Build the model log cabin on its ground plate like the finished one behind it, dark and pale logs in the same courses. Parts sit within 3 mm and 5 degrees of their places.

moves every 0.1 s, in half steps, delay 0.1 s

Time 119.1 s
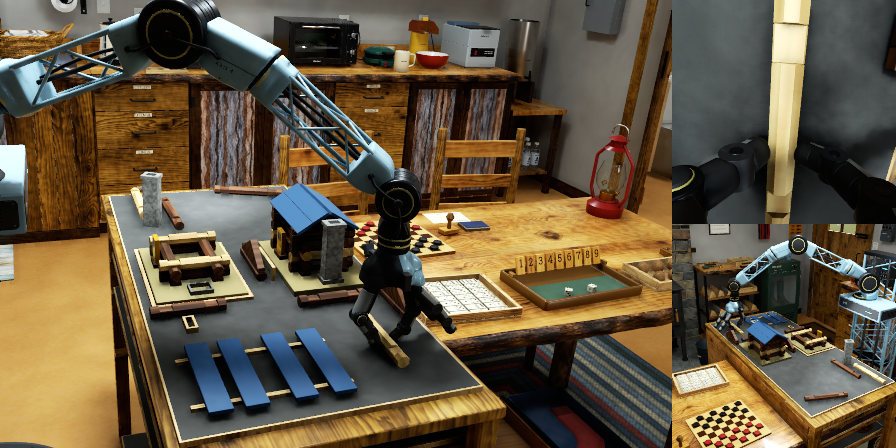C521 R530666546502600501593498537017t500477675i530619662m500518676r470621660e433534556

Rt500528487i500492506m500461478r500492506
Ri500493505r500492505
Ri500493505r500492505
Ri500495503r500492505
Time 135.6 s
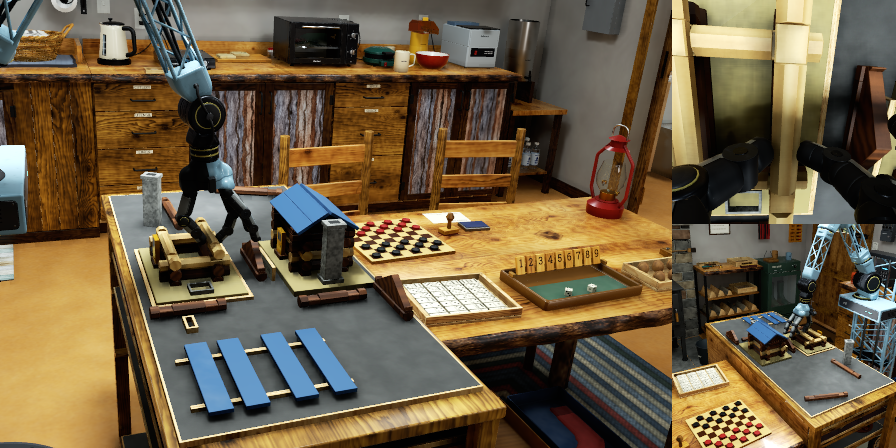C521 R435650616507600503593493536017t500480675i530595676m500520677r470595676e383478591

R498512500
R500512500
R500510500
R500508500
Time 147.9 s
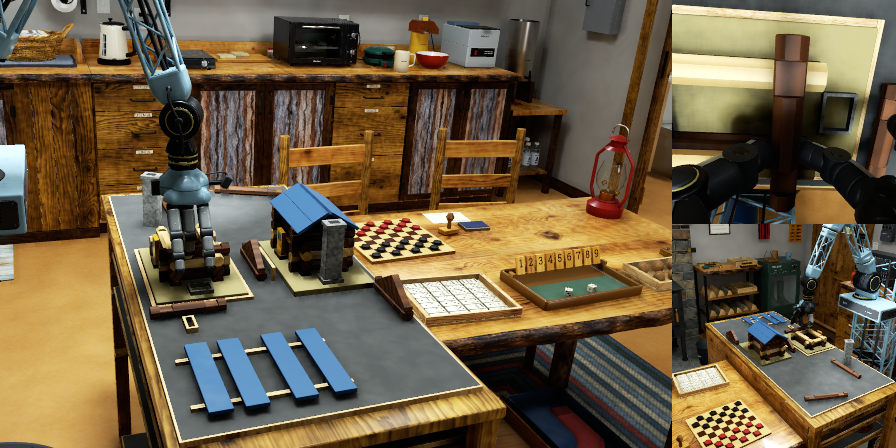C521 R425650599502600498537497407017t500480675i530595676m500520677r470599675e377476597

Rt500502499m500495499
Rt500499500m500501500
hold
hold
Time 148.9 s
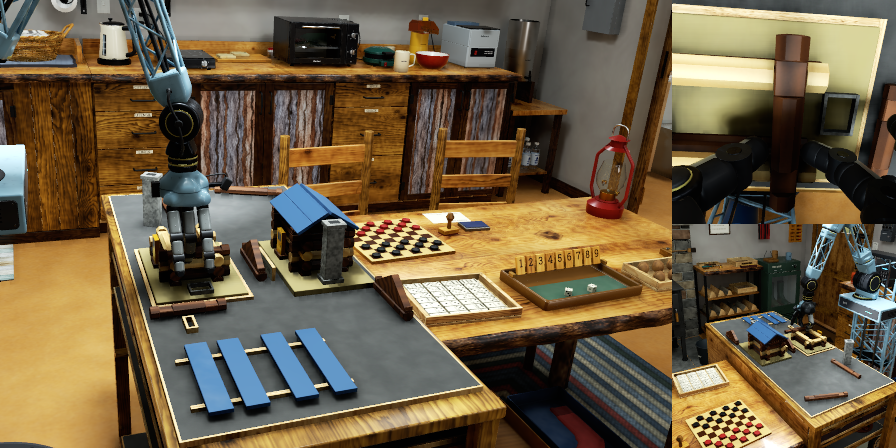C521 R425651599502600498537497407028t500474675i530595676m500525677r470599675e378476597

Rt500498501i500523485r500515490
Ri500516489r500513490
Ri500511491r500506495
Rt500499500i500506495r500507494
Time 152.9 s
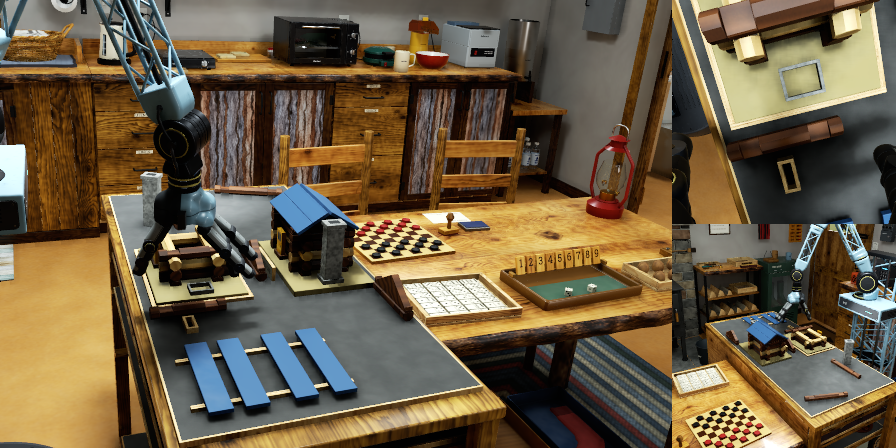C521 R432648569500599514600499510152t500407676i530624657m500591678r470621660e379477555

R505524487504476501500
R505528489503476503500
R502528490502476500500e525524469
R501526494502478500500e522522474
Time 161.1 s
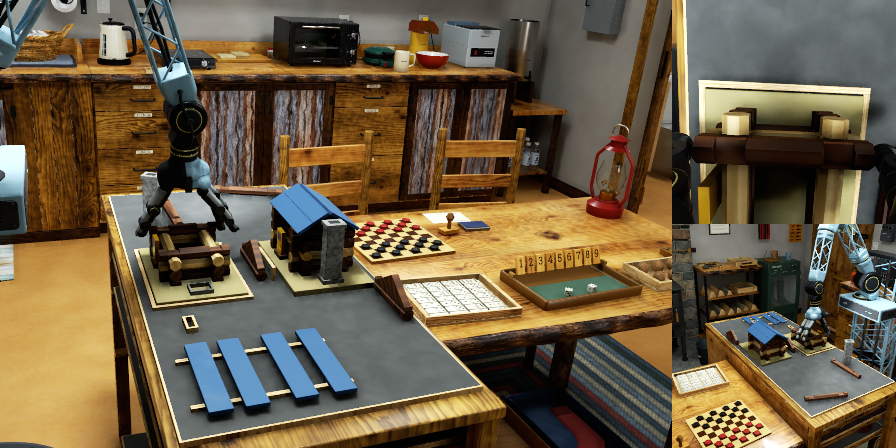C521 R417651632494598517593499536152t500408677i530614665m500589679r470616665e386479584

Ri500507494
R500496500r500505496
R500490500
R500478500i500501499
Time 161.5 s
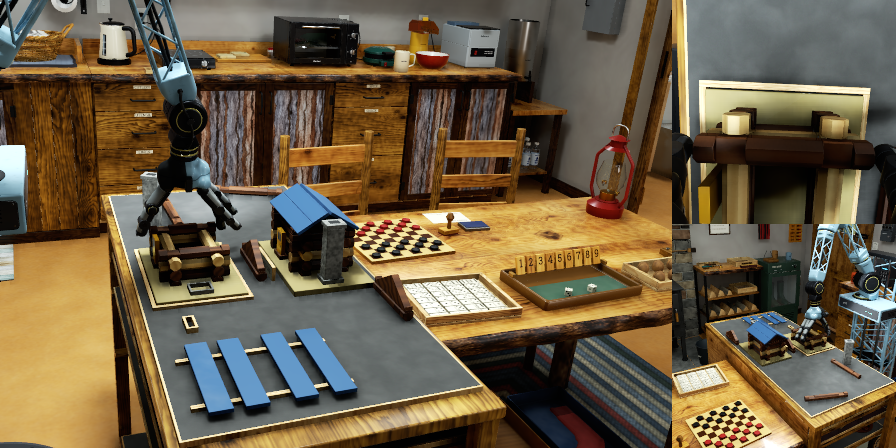C521 R417651632494598517593499536152t500408676i530623658m500589678r470619662e386479584

R500462500r500504496
R500448500e452474484
R500436500r500503497e443470481
R500430498t500504500m500497500r500503497
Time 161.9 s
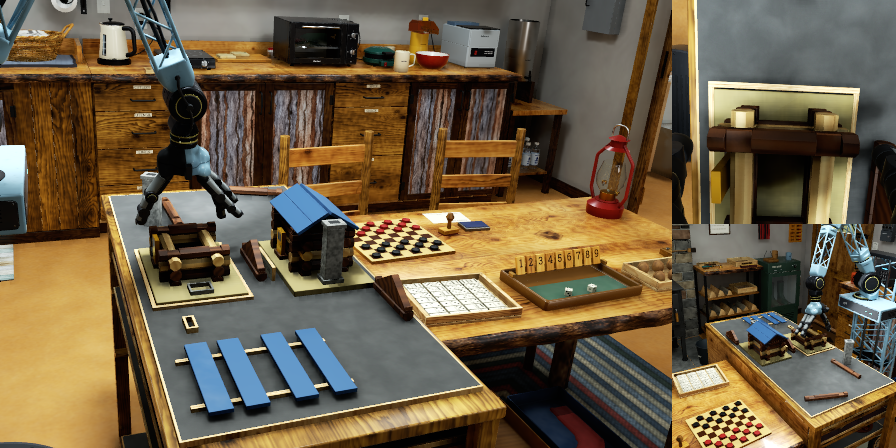C521 R417642632494598517593499536152t500408676i530624657m500589678r470621660e379475582

R502428500t500507500m500493500
R500428500t500510500m500491500
R500430500t500510500m500490500
R498434508t500510500m500490500
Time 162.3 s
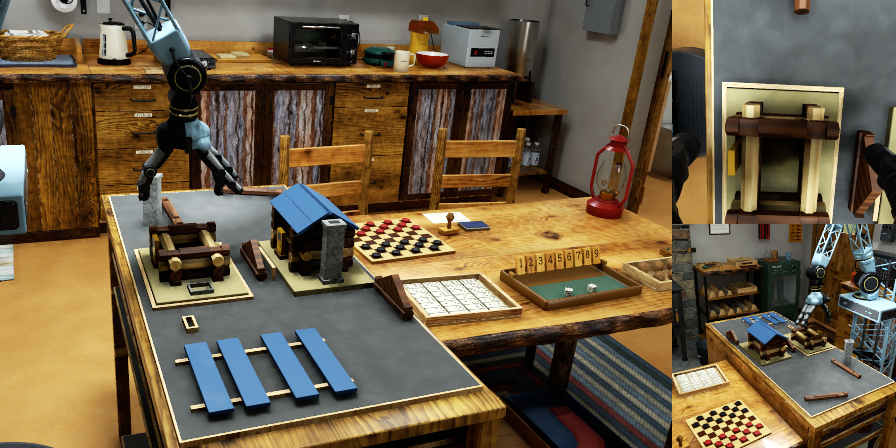C521 R417628632494598517593499536141t500417676i530624657m500581678r470620661e365469579

R495444523496500499500t500508500m500489500
R489462543494500499500t500506500m500489500
R483480558492498498500t500506500m500489500
R479494567492498498500t500506500m500489500
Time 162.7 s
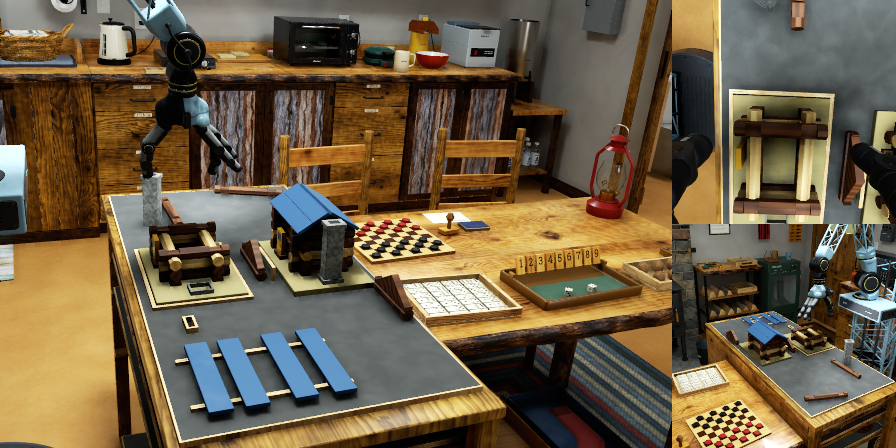C521 R415618638495599514593499536118t500426676i530624657m500568678r470620661e354465581

R481502570493498496500t500507500m500489500
R480504571493500496500t500508500m500489500
R479506569491498496500t500509500m500489500
R481506570491498496500t500509500m500489500
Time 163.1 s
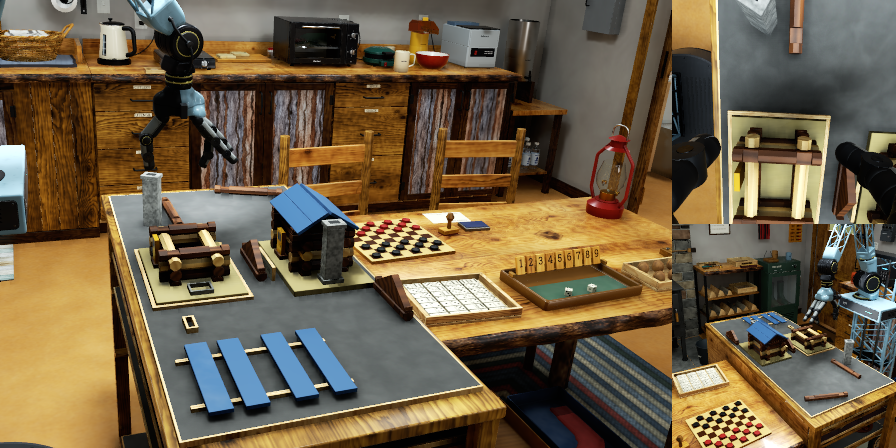C521 R411618651497600508593499537098t500433676i530624657m500554678r470620661e356466587

R478506571491498496500t500509500m500488500
R479504569491498496500t500509500m500488500
R481504570491498494500t500509500m500488500
R481506570489498494500t500509500m500488500
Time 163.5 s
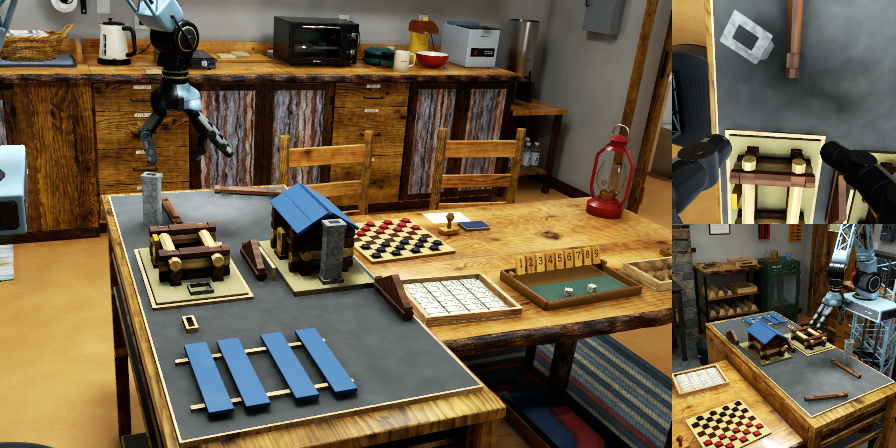C521 R406619665500600501592499538074t500443677i530624657m500541678r470620661e359468595

R478506571489498495500t500509499m500494499
R478508571491500496500t500510499m500494499e526520551
R479510569491500496500t500511500m500496500e526522551
R480516565491498494500t500512500
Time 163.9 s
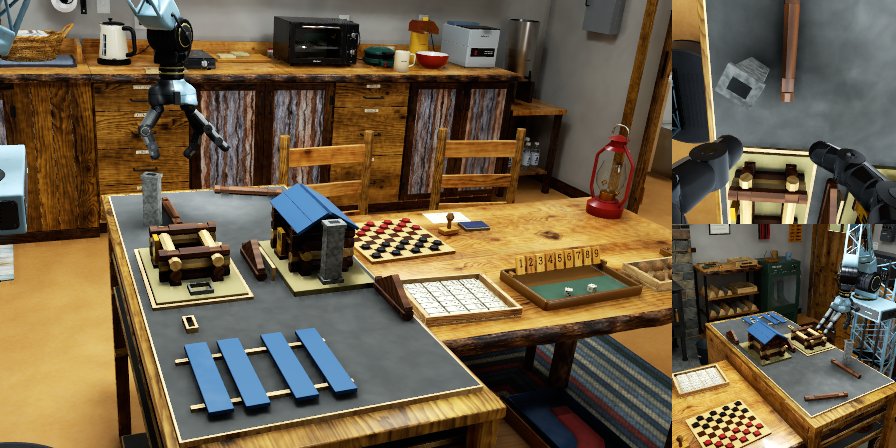C521 R402620680504600494592499539055t500453676i530624657m500531678r470620661e363472606

R480522565491498496500t500512500
R483530562493498496500t500504500m500499500
R484540556493498496500t500506499i500498502m500488497r500503497
R487552542495498497500t500501500i500501500m500499500r500504496
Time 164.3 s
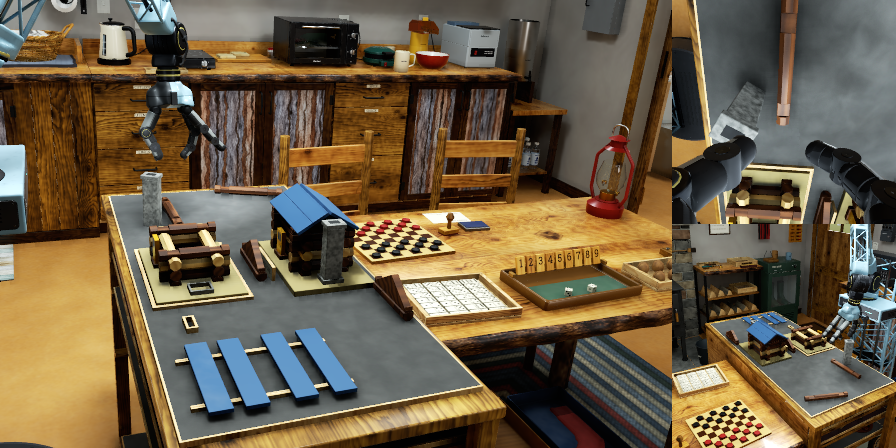C521 R398625692507599487592499540042t500464676i530624657m500529678r470620661e368478618

R491562525497500497500t500505500
R498568510498500498500t500506499i500499501m500496499r500504496
R500570502t500504500i500500499m500503500r500503497
R498572500i500502498
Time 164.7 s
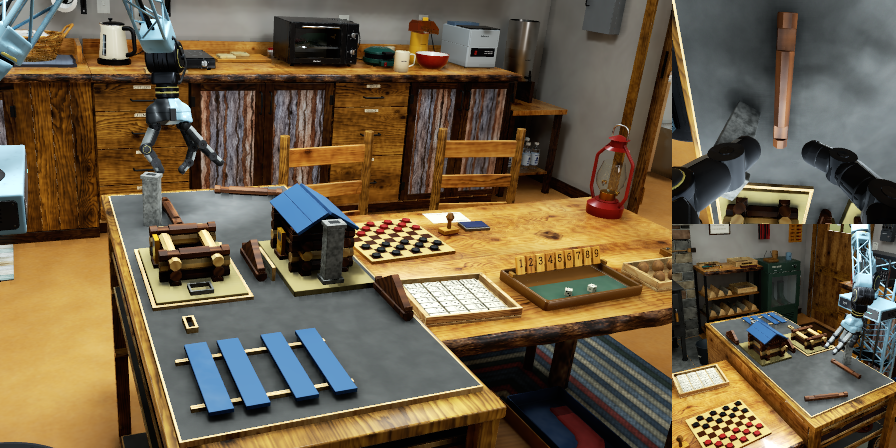C521 R397638697508598484592499540032t500468676i530623659m500524677r470619662e372485630

R498572500m500505501r500506495
R498568498i500505496e523534534
R500560500r500507493e522532529
R500548498i500502498r500503497
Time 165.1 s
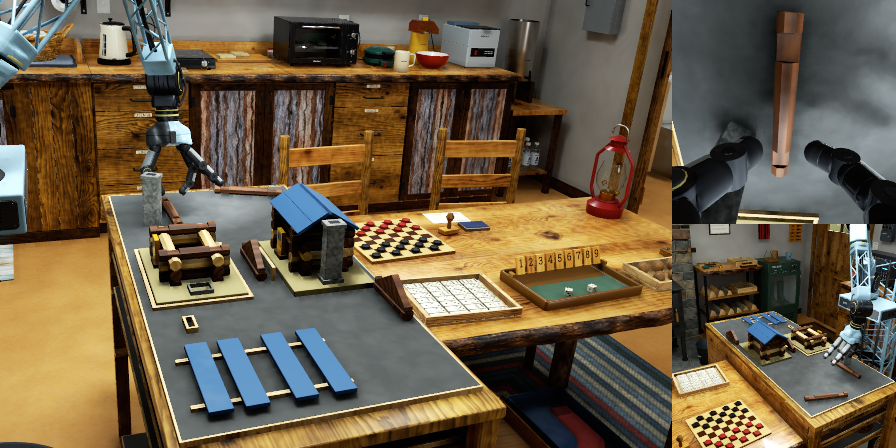C521 R396652697508598484592499540035t500469676i530624658m500528678r470623659e377492638

R500532498r500502498
R500518500r500504496
hold
Rr500504496
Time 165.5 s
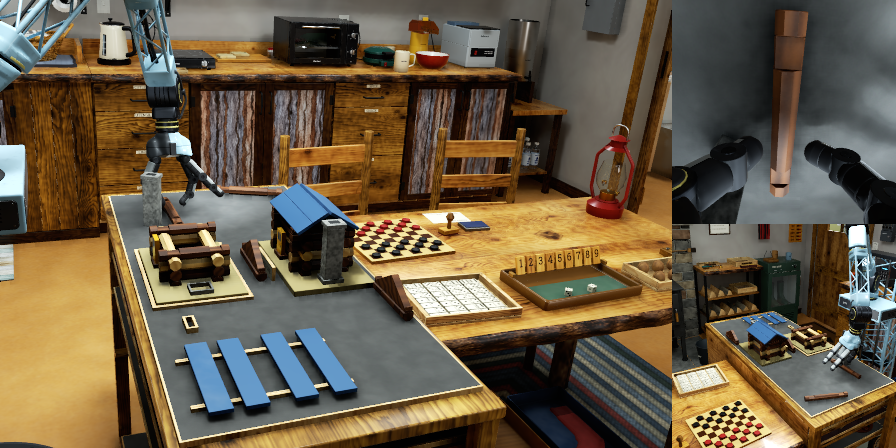C521 R396659697508598484592499540035t500469676i530625657m500528678r470622659e379496642

Rr500503497
hold
R500504500
R498514498r500503497
R498524498
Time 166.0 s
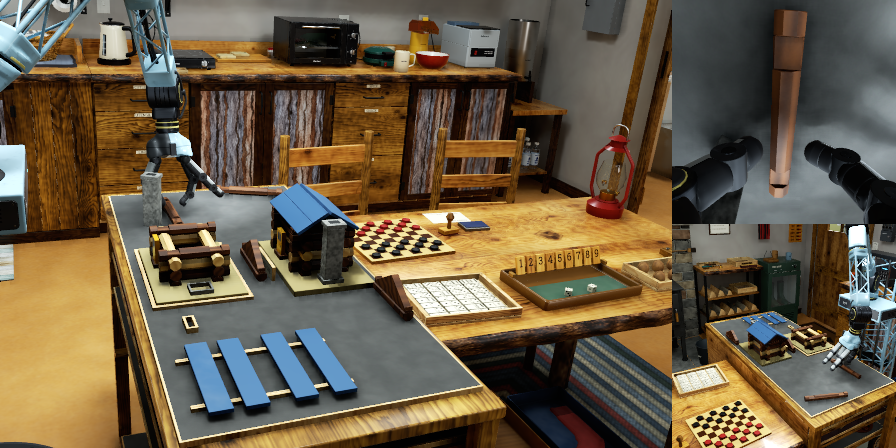C521 R396659697508598485592498540035t500469676i530625657m500528678r470621660e379496642

R498530498
R498528498r500503497
R498522498
R500514500
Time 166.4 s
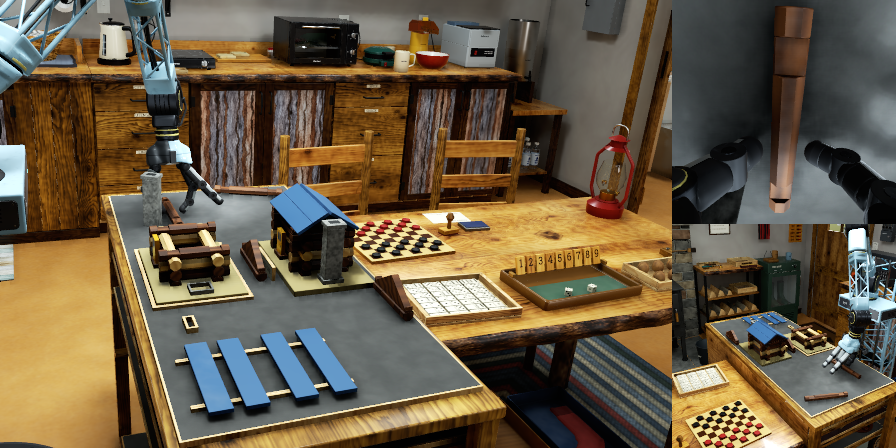C521 R396664697508598484592499540035t500469676i530625657m500528678r470620661e380499645

R500506500r500503497
hold
Rr500503497
Rt500503500m500497500r500506495
Rt500506500m500494500
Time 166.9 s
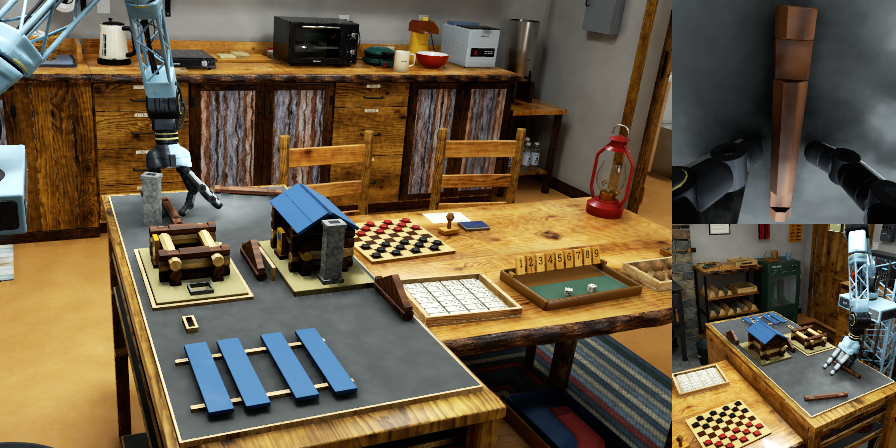C521 R396666697508598485592499540035t500470676i530625657m500528678r470618663e380500646

Rt500509500m500491500
Rt500503499i500499500m500496499
Rt500511496i500495504m500483494r500498501
Rt500521491i500493506m500468485r500494505
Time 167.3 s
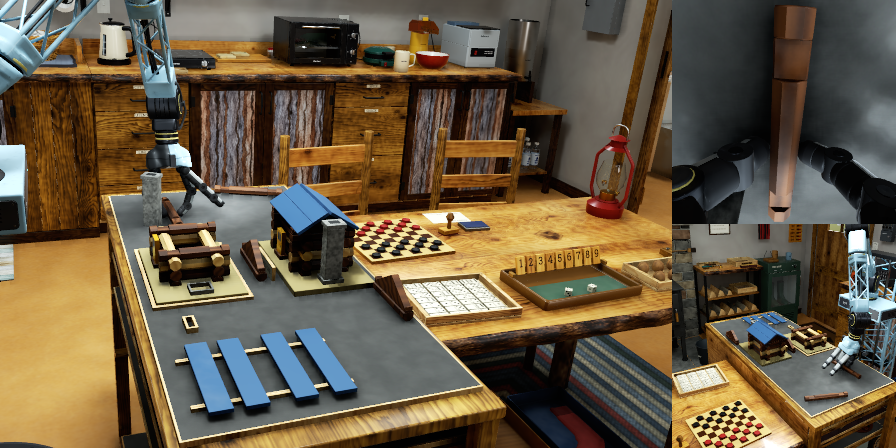C521 R396666697508598485592499540022t500476676i530624657m500522678r470624658e380500646

Rt500529487i500492506m500459478r500492506
Ri500492506r500492506
Ri500492506r500492506
Ri500492505r500492505
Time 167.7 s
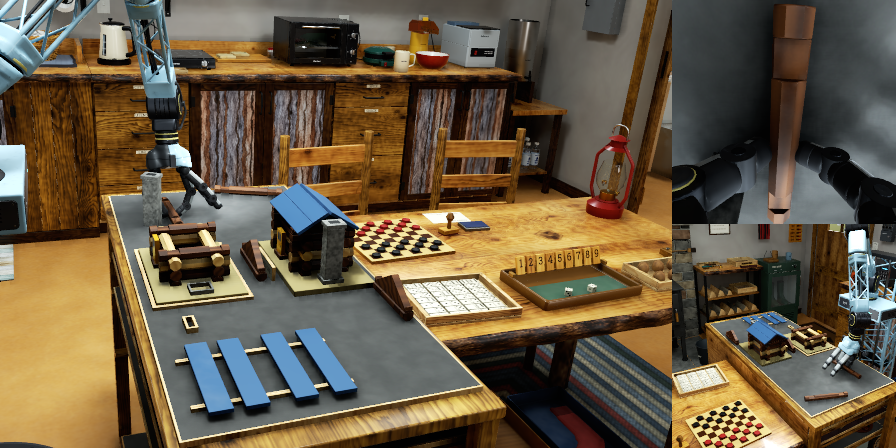C521 R396666697508598485592498540017t500478674i530615664m500519676r470616664e380500646

Ri500492505r500492505
Ri500492505r500492505
Ri500492505r500492505
R500494500i500492505r500492505
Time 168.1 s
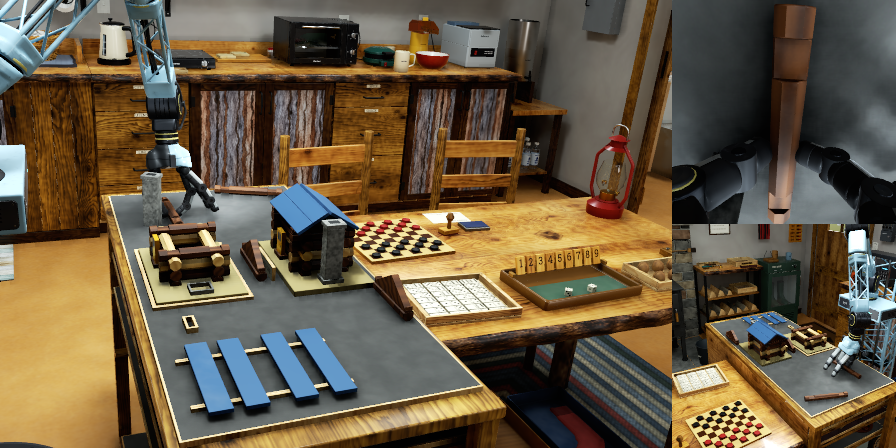C521 R396666697508598485592498540017t500478674i530606670m500519676r470607670e380500647

R500486500i500491504r500491504
R500470500
R500450500
R500432500i500499501r500498501
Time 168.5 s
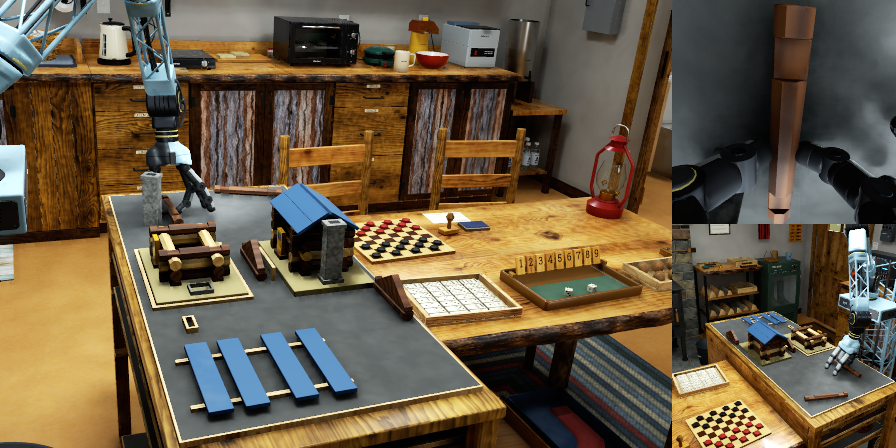C521 R396663697508598485592498540017t500478674i530596675m500519676r470596675e380499645

R498422498e484458453
R500414498e482456449
R502404500e475454447
R501398494e468452442
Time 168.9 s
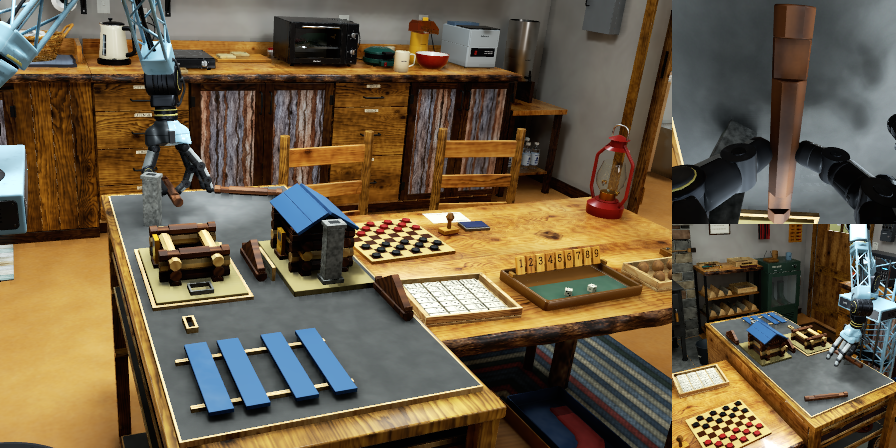C521 R396648696509598485591498540017t500478674i530595676m500519676r470595676e376490636

R503396478
R508406455
R514424427500502500500
R518450406
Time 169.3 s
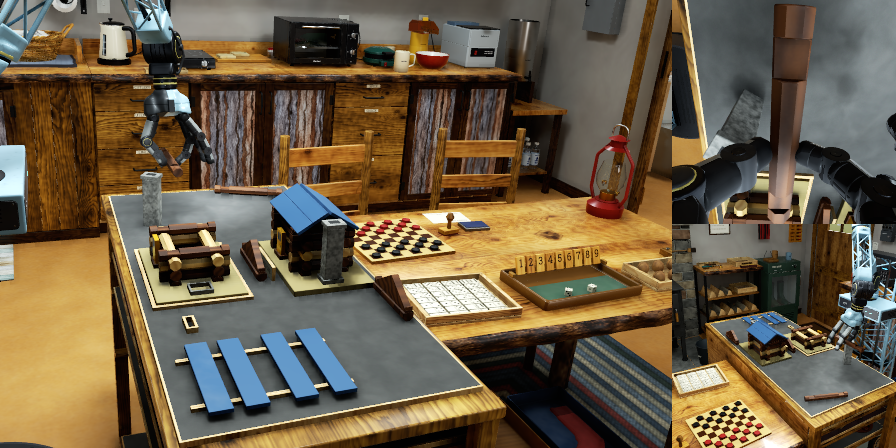C521 R397628692509599485591498540017t500478674i530595676m500519676r470595676e368479622

R521474392
R520492388498502502500
R520506388
R520512388
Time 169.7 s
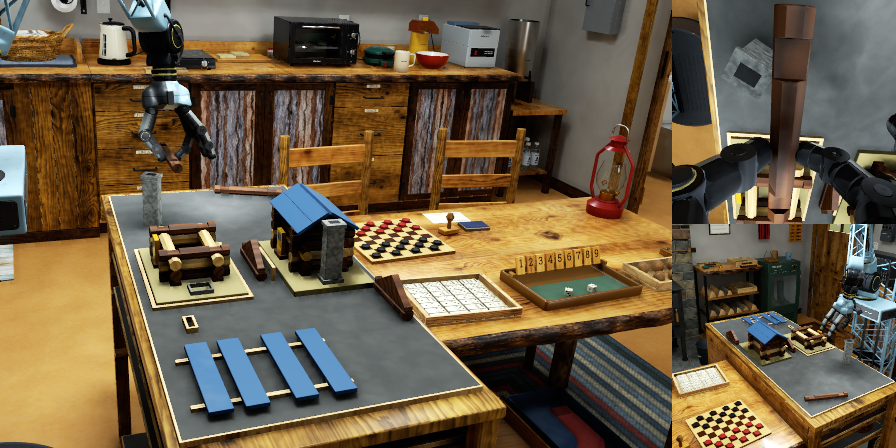C521 R401621672509599485592498540017t500478674i530595676m500519676r470595676e361471608

R521516386500502500500
R520518388
R520518388
R520520390
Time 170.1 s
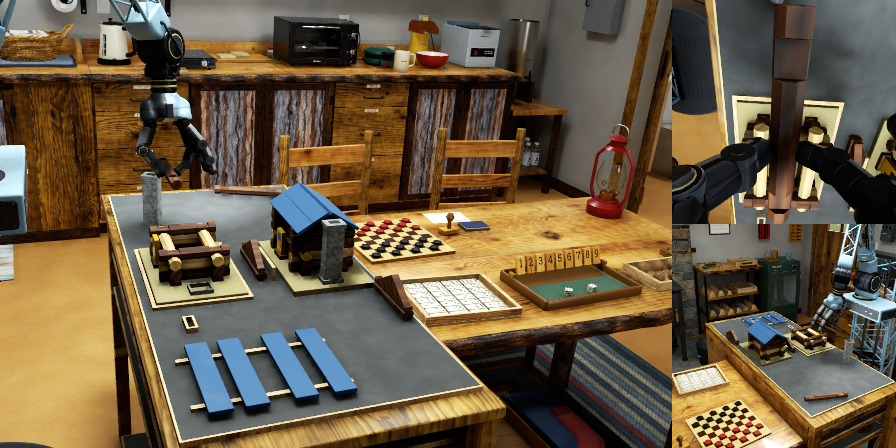C521 R406624649508599486592498539017t500478674i530595676m500519676r470595676e356468599

R518520389498502500500
R518526389
R519534392
R516544405e533508479
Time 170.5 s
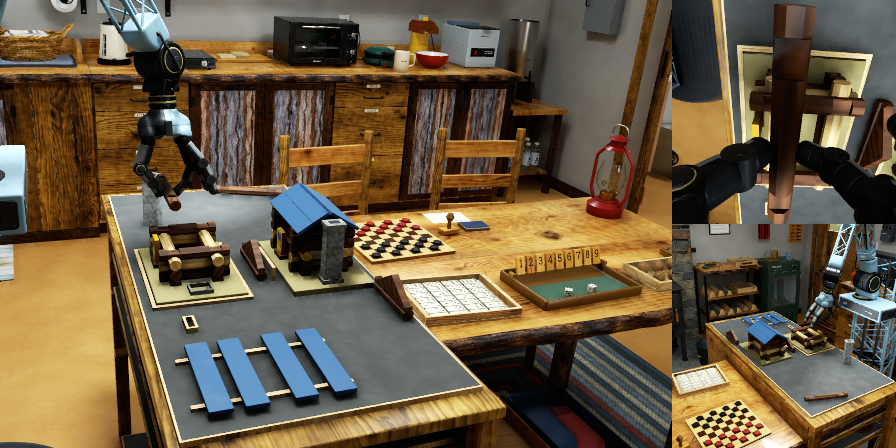C521 R410629626508599485593498538017t500478674i530595676m500519676r470595676e355467592

R513554429500500500500e549514490
R508554455
R502544480
R499526496
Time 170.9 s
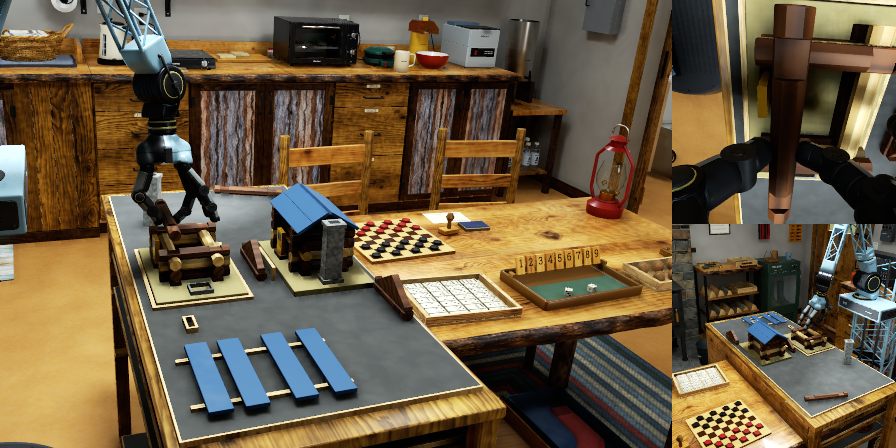C521 R413639611508599486593498538017t500478674i530595676m500519676r470595676e363469590

R498510500
hold
R500500500
hold
